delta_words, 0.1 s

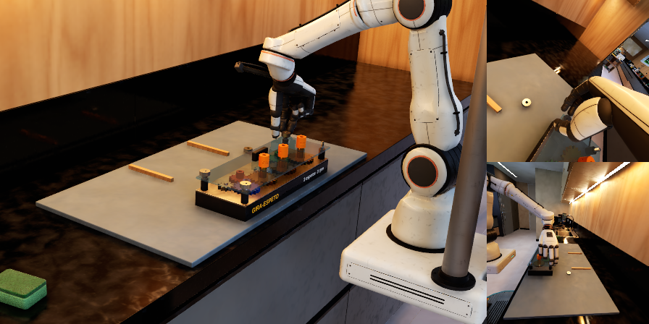R 147 623 1903, 3 100 5, 39 -6 92, 26, tips 36 45 176, 34 92 178, 9 91 178, -14 57 94, -30 56 84. Base. Camera 736, 2 36 93, 100 -5 0

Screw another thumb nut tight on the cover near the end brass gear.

R right 8 near 5 ccw 22 close 4t484502500i500495500m500495500r500500499l500500500 B499500500
